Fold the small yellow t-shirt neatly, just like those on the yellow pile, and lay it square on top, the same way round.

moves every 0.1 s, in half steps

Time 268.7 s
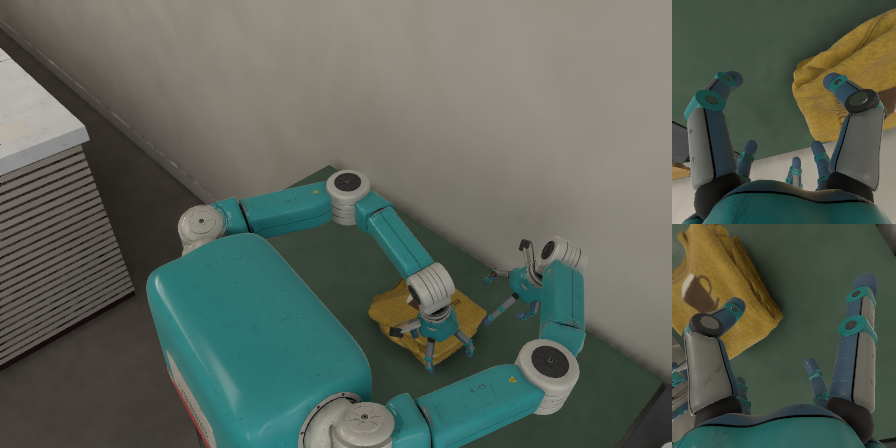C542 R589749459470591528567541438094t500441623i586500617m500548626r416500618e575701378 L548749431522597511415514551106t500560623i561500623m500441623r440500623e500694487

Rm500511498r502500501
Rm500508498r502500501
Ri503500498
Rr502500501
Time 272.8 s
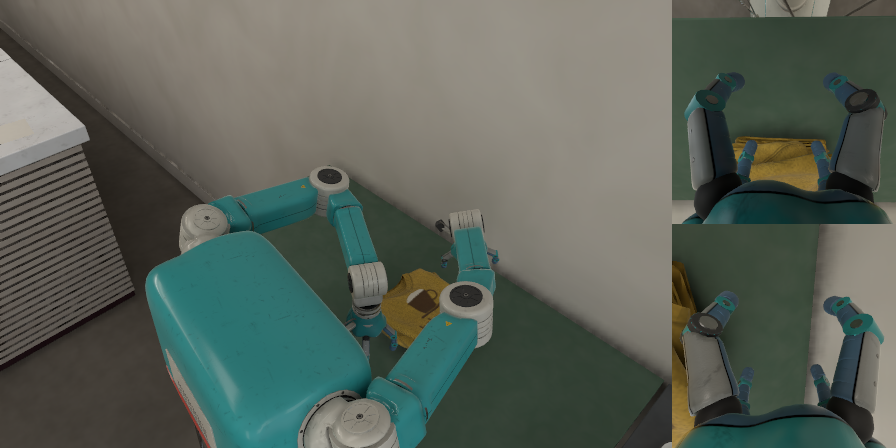C542 R578760500524591534597479489113t500432622i560500623m500559623r433500623e551702411 L508763440500600500400500507106t500560623i560500623m500441623r440500623e489707509

Rr492500498
Rt500495499r493500498
Rt500495499r494500498
Rt500495498r495500499
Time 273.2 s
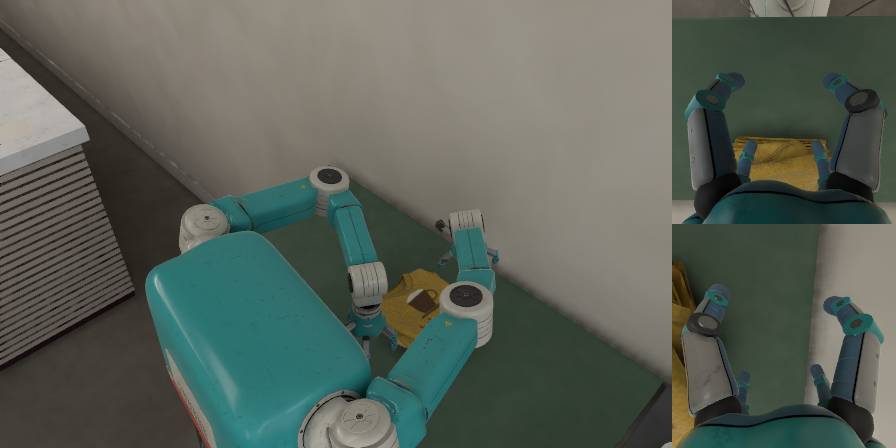C542 R578760500524591534597479489121t500425621i560500623m500559623r425500620e551702411 L508763440500600500400500507106t500560623i560500623m500441623r440500623e489707509

Rt500494498r496500499
Rt500494498r496500499
Rt500495498r495500498
hold
hold
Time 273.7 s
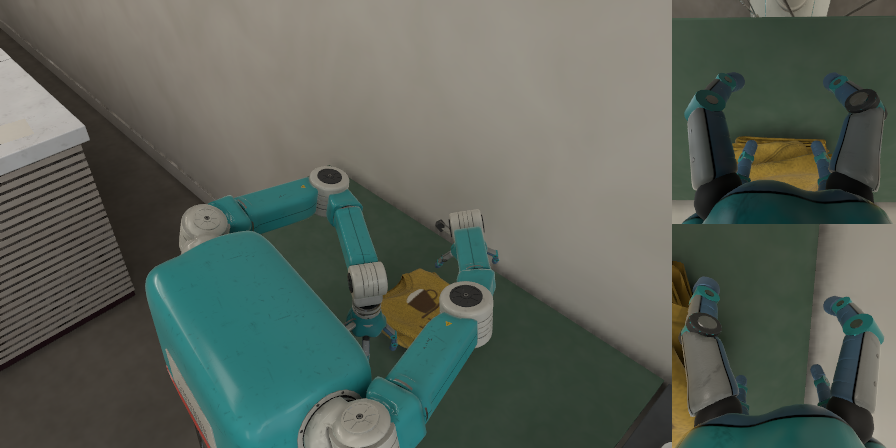C542 R578760500524591534597479489126t500418618i560500623m500559623r418500618e551702411 L508763440500600500400500507106t500560623i560500623m500441623r440500623e489707509

R499498498 L499502498
R501498497497500499500 L499506498502500499500
L501506497503500496500
R500498496 L501506497503500496500
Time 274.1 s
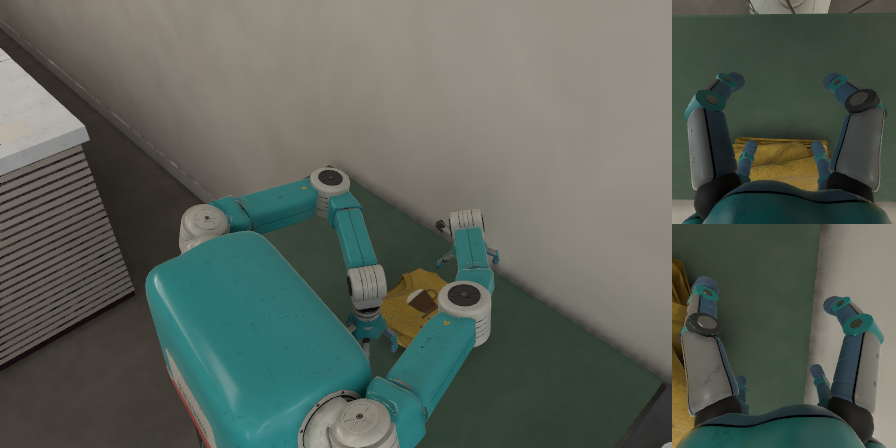C542 R578761500524591533597478489126t500417618i560500623m500559623r418500618e550702412 L509764440502600501400502507106t500560623i560500623m500441623r440500623e489708509

R502498495 L501508497503500496500
R504498495497500499500 L501510497503500496500
R501498497 L501510497504500495500
R498498496497502499500 L502510499504500495500
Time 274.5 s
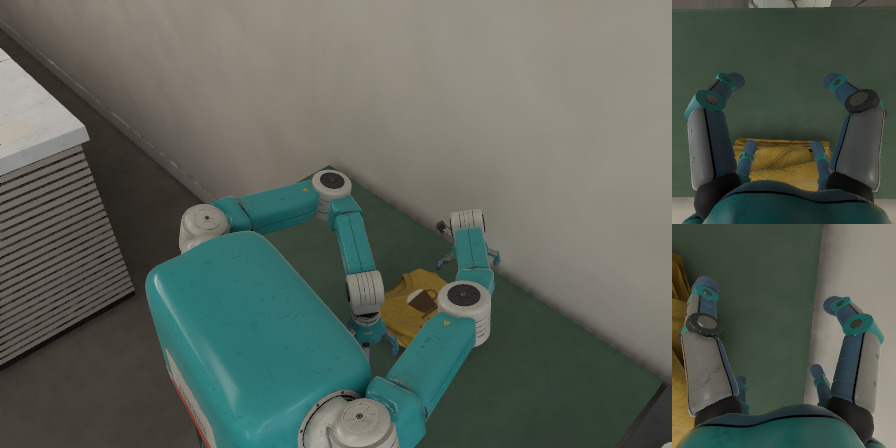C542 R579761499524592532597478490126t500417618i560500623m500559623r418500618e550702412 L509767440505600504400504507106t500560623i560500623m500441623r440500623e490709507

R503498494497502499500 L503510496504500495500
R502498495 L503510496504500495500
R502498495497500499500 L502510499504500495500
R502498495 L504510498504500495500e506500495
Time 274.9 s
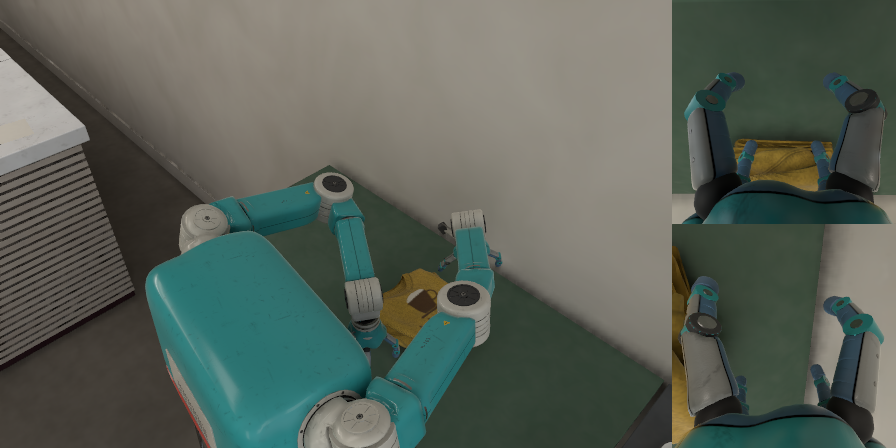C542 R580761498525592530597477489126t500417618i560500623m500559623r418500618e550702412 L510770439508599507401507507106t500560623i560500623m500441623r440500623e491710506

R500498496497500499500 L503512496504500495500e508496494
R501498493497500499500 L503510496503500494500e506500490
R501496493497500499500 L504510498505500493500
R501498493497502499500 L504510498506500495500
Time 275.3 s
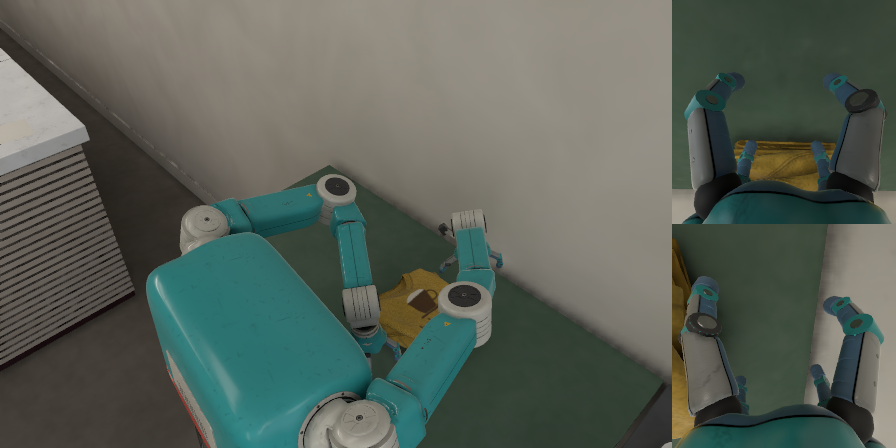C542 R580761497526593528597476490126t500417618i560500623m500559623r418500618e550702411 L511773439512599511401511508106t500560623i560500623m500441623r440500623e492710504

R499500494 L506510499504500495500
R501498493 L506510499504500495500
R500498491 L507510501505500493500
R497498490 L508508503505500493500
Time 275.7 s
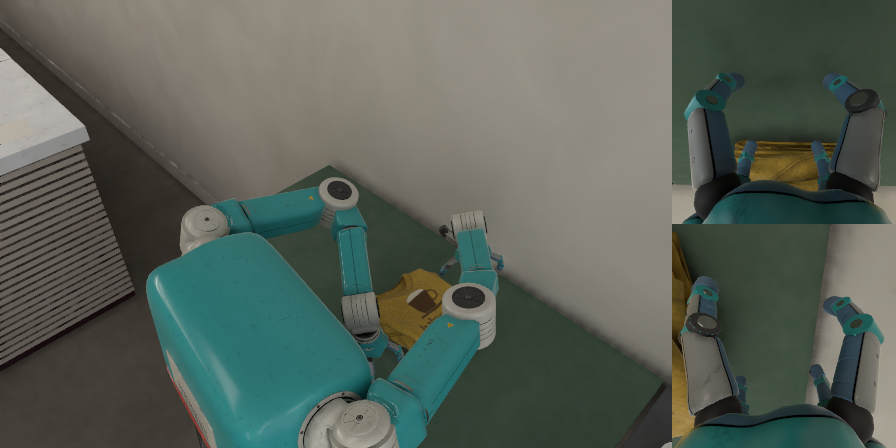C542 R580762495526593527597476489126t500417618i560500623m500559623r418500618e552702410 L513775439517598514402515508106t500560623i560500623m500441623r440500623e493710502

R495498491 L510504506
R493498490 L511498508503500496500
R491496491 L512494510
R489496492 L513492511
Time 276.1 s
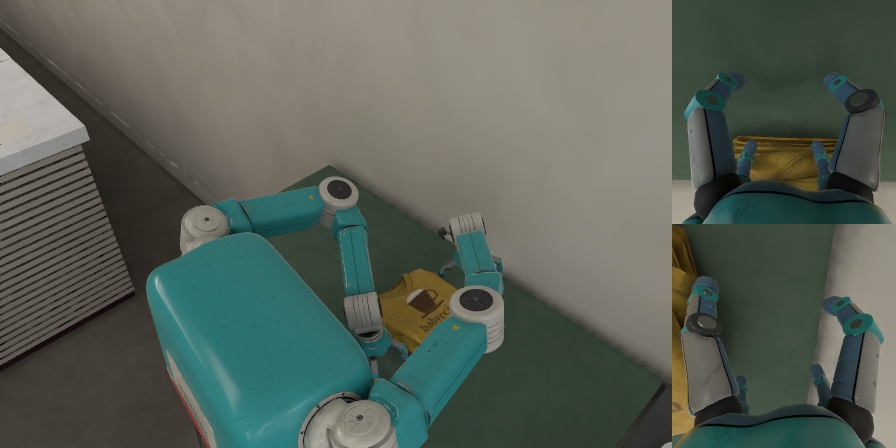C542 R579762493526593528596476489126t500417618i560500623m500559623r418500618e555701408 L516775441518597516402517508106t500560623i560500623m500441623r440500623e493710502

R489496492 L510488511
R492496493 L509486509
R492496493 L507486505
R493498495 L505484506
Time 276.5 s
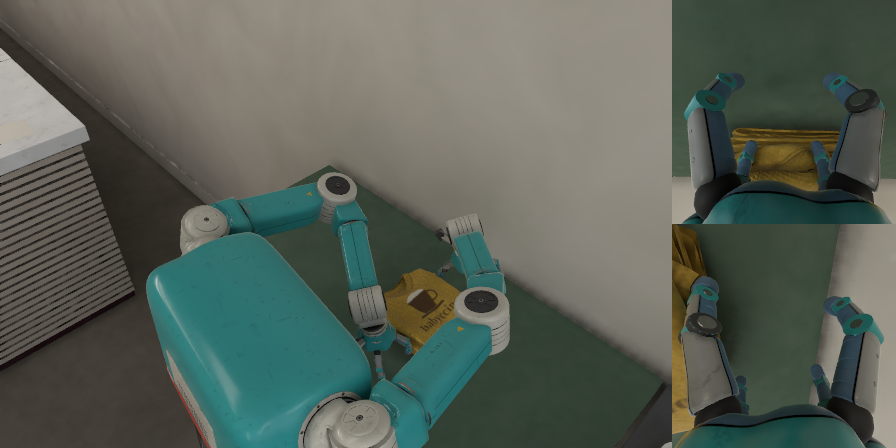C542 R577762492526593527597476489126t500417618i560500623m500559623r418500618e557700406 L518773443518597516402517508106t500560623i560500623m500441623r440500623e492708504

R495498496 L505484506
R495496496 L507484505
R495496496 L507486505
R495496496 L505488504
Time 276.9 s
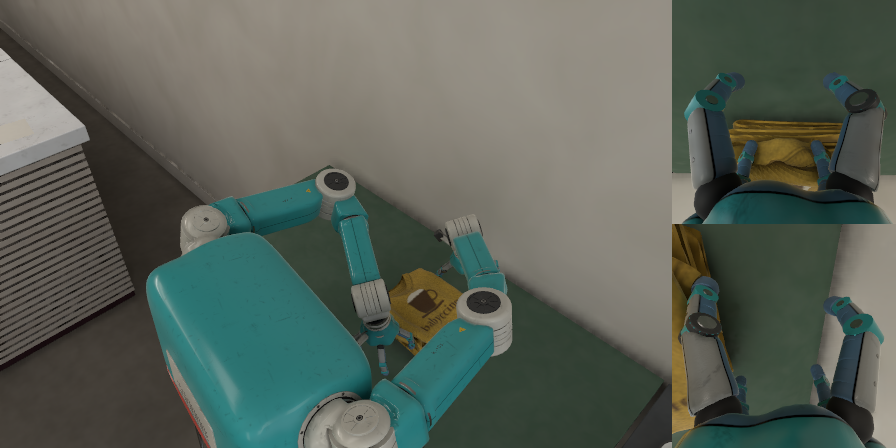C542 R577762491526593527596476489126t500417618i560500623m500559623r418500618e557699405 L520770445518597516402517508106t500560623i560500623m500441623r441500623e492706505

L505490504
R496498497 L505490506
R496498497 L505490506
R496496497 L505492504
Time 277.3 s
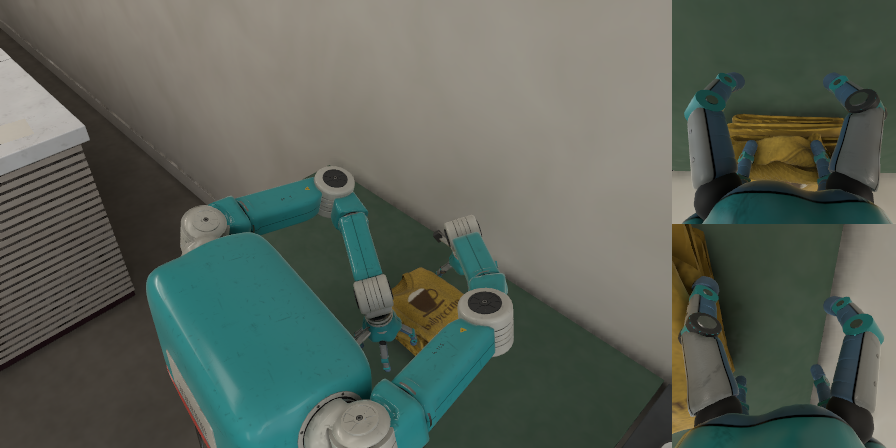C542 R576762491526593527597476489126t500417618i560500623m500559623r418500618e558699405 L521769446518597516402517508106t500560623i560500623m500441623r441500623e492705506

L503494501
hold
hold
hold
R502498504 L492498493499500503500
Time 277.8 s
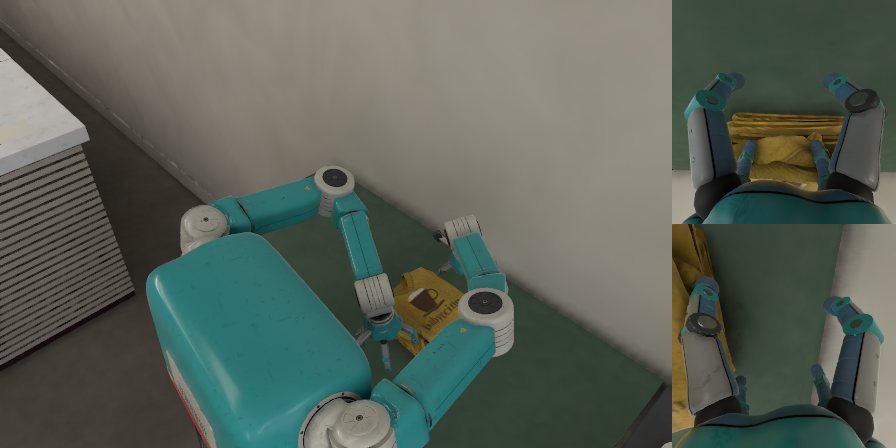C542 R576762491526593527597476489126t500417618i560500623m500559623r418500618e558699405 L522769446518597516402517508106t500560623i560500623m500441623r441500623e491705506

R506498508 L486498487497500504500
R511496512 L482496482496500505500
R514494513 L479496482496500505500
R515494510 L481494485496500505500
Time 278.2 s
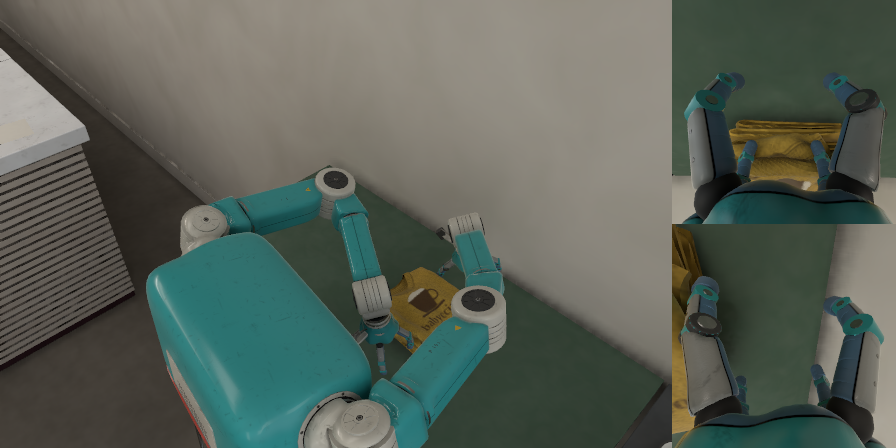C542 R579762493526593527597476489126t500417618i560500623m500559623r418500618e555700408 L518768443515598513401514508106t500560623i560500623m500441623r441500623e492706505

R512492505 L482492491495500507500
R510488502498500501500 L480486501492502511500
R509482500 L480480508492504511500
R510476497 L478472514489504510500
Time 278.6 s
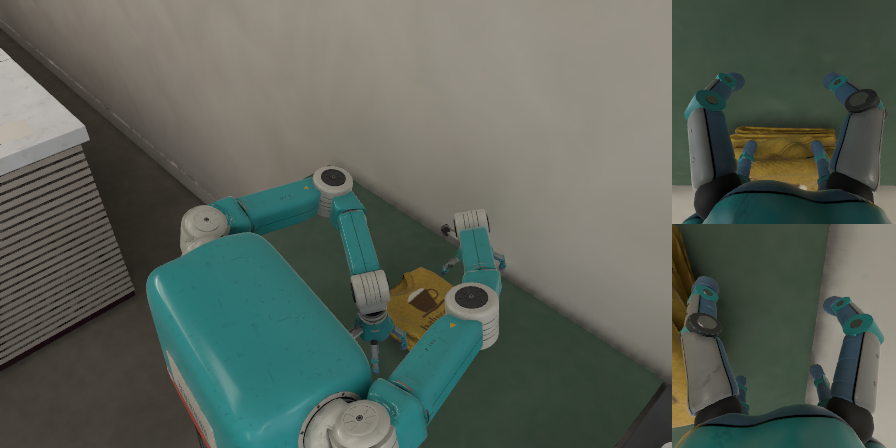C542 R581760494525593526597477489126t500417618i560500623m500559623r418500618e553700410 L514766443509599508401508509106t500560623i560500623m500441623r441500623e490706508

R511470494 L477466517490504512500
R510470493498500501500 L477464517490506512500
R509470491 L475466518492506511500
R509472491499500503500 L476468519495506507500
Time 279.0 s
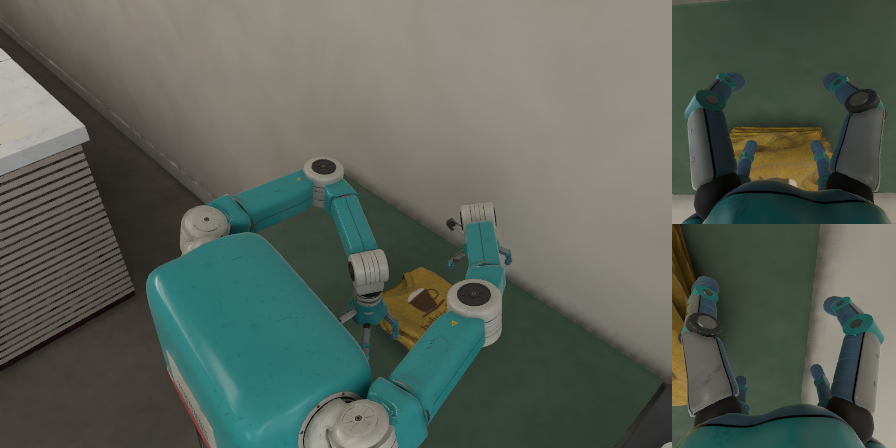C542 R584754493525593526597477490126t500417618i560500623m500559623r418500618e554697409 L509759446500600500401500512106t500560623i560500623m500441623r441500623e486703514

R508472489499500503500 L480470522497508504500
R508474485496500502500 L484472525499508503500
R507474483496500502500 L486472525498508501500
R504478482 L487474527496508502500
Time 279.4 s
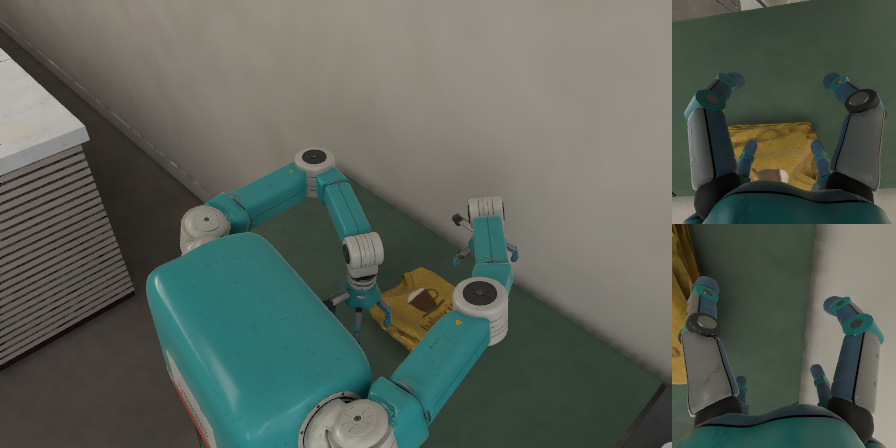C542 R586750491523594524597478490126t500417618i560500623m500559623r418500618e556694407 L506754451498600499402499517106t500560623i560500623m500441623r441500623e481700520

R502478483499500503500 L489478526497506504500
R501480486 L492480524499506503500
R501482486499500503500 L493482522
R501486488 L494486519500504500500
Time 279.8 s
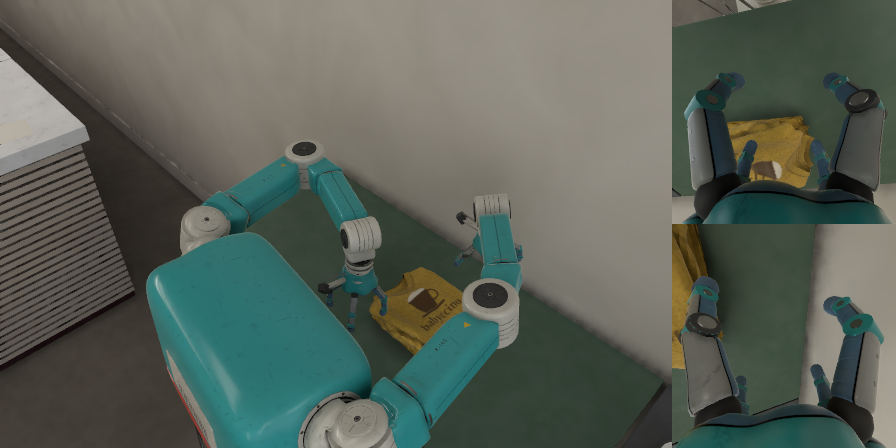C542 R587745487521595523598480490126t500417618i560500623m500559623r418500618e559692404 L503749457497600497403497522106t500560623i560500623m500441623r441500623e476698525

R502488490498500501500 L496488514
L497492508500502500500
hold
hold
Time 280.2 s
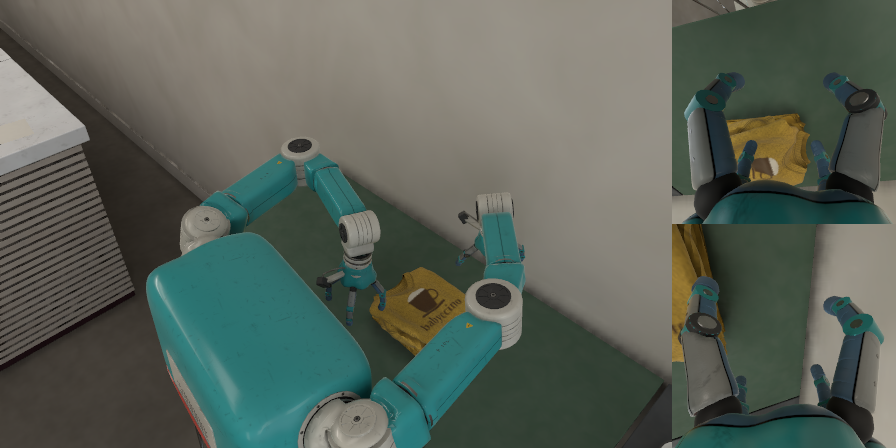C542 R587744486521595523598481491126t500417618i560500623m500559623r418500618e559691403 L503748459496600497403497524106t500560623i560500623m500441623r441500623e474698526

hold
Lt500505500i505500500m500495500r496500500
Lt500508499i509500498m500490498r491500498
Lt500508499i509500498m500490498r491500498
Lt500506499i508500498m500491498r492500498
Lt500505499i506500499m500493498r494500499
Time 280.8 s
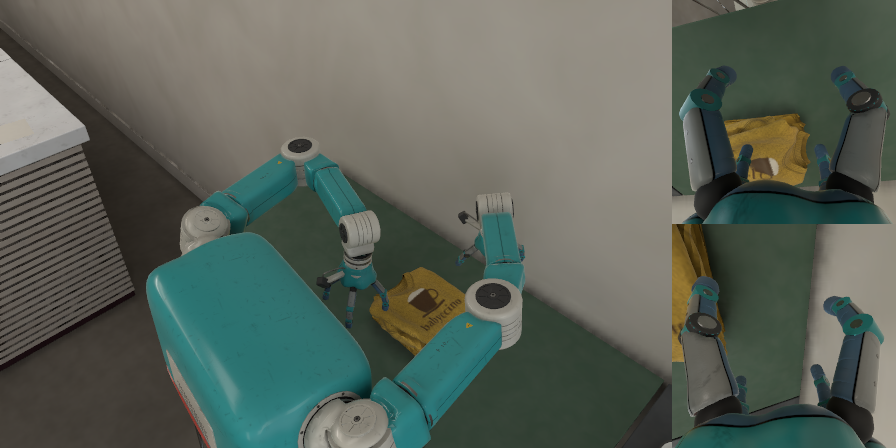C542 R587744486521595523598481491126t500417618i560500623m500559623r418500618e559691403 L503748459496600497403497524122t500567622i568500622m500432622r433500622e474698526

Lt500505499i505500499m500494499r495500499
Lt500506499i505500499m500495499r496500499
Lt500507498i504500499m500495499r496500499
Lt500508497i504500499m500495498r496500499
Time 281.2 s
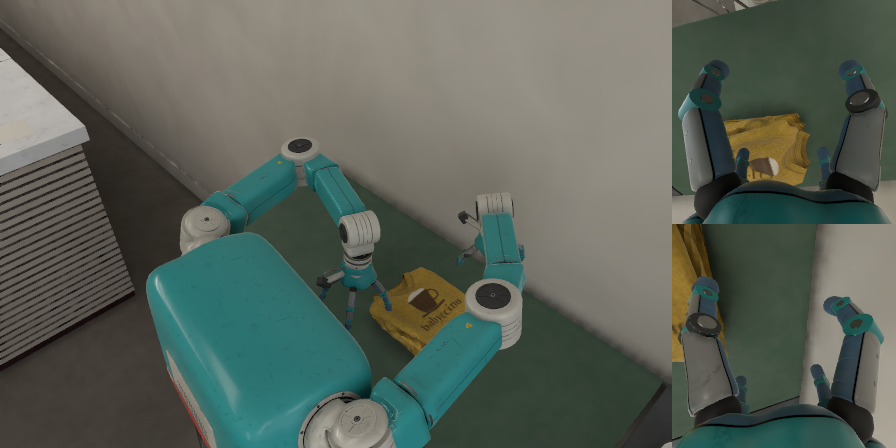C542 R587744486521595523598481491126t500417618i560500623m500559623r418500618e559691403 L503748459496600497403497524126t500576621i575500621m500423620r426500621e474698526

Lt500507497i504500499m500495498r496500499
Li504500499m500495498r496500499
Li504500499r496500499
R499496498 Li504500498r496500499
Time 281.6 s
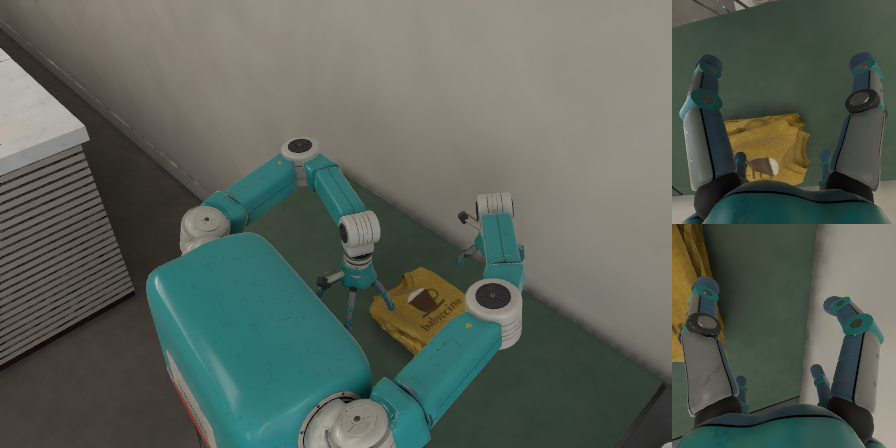C542 R587744486521595523598481491126t500417618i560500623m500559623r418500618e559691403 L503748459496600497403497524126t500583618i581500619m500417618r420500619e474698526

R501494493 L504496498r496500499
R503492485498502501500 L509496500500498500500
R506490477 L514494501
R508488473497502504500 L517494502502498499500
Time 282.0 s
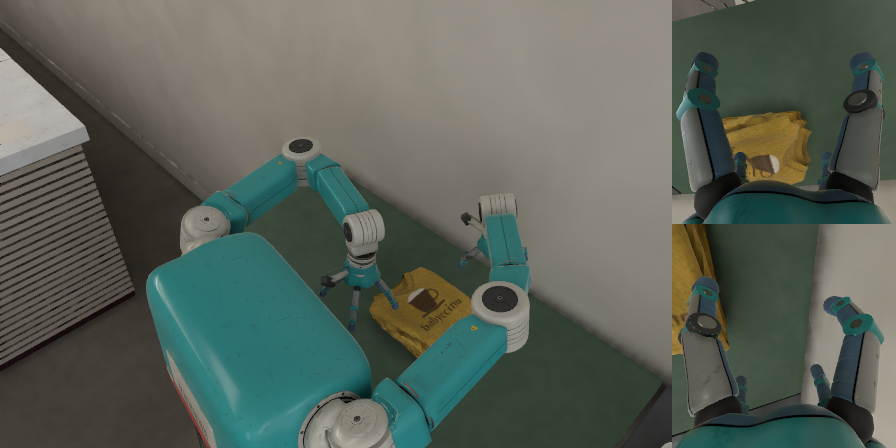C542 R588743482521595522598481490126t500417618i560500623m500559623r418500618e561690400 L506747460496600497403497523126t500583618i583500618m500417618r417500618e474697526

R509486466498504505500 L522494502
R509486461498504505500 L525496505502496499500
R512484455496504505500 L530496505
R512484451494506505500 L531496504501496497500
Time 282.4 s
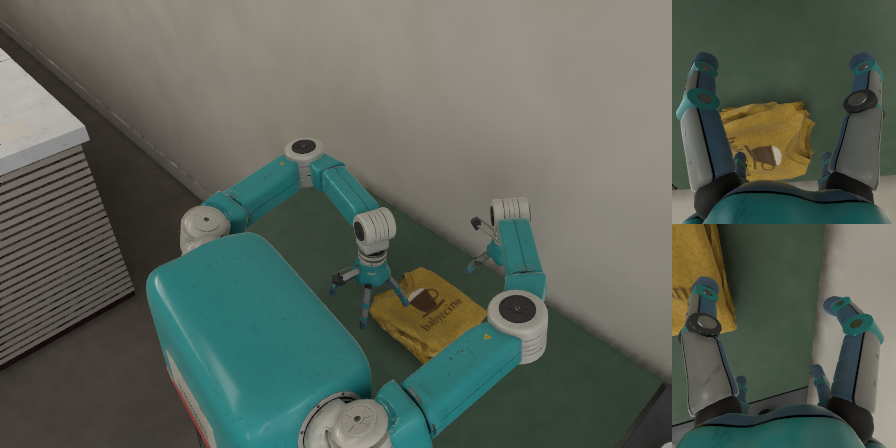C542 R591740473518597518598485487126t500417618i560500623m500559623r418500618e566688393 L512747461497600498402497521126t500583618i583500618m500417618r417500618e476697524

R512484446495506507500 L534496505503496496500
R512484442495506507500 L535496506503496496500
R513484439495506507500 L537496505501496497500
R512484437495506507500 L537496505502494499500
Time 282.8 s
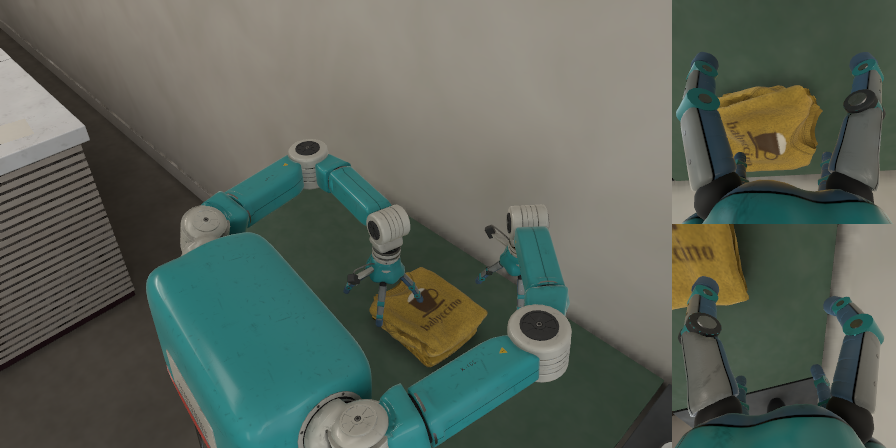C542 R594738460513598514598489483126t500417618i560500623m500559623r418500618e572686383 L520747462499600499402499517126t500583618i583500618m500417618r417500618e478697522

R510486434495508507500 L539496505504494498500
R511490431495510507500 L539498505
R509490432495510507500 L537500505501496497500
R507490431494510505500 L538502507499494498500
